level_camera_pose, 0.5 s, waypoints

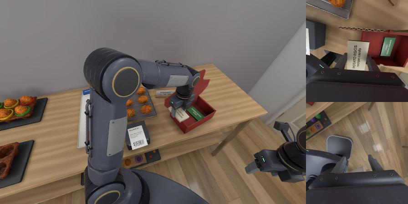R 359 467 107, 3 100 0, 99 -3 -10, 70. L 131 522 394, -1 100 0, 86 1 51, 57. Base. Camera 1527, 0 75 66, 100 0 0
R590617277503600500599497490070 L533631349499600500586501551057 B500500500

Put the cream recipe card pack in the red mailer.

L551644360499600500587501550055
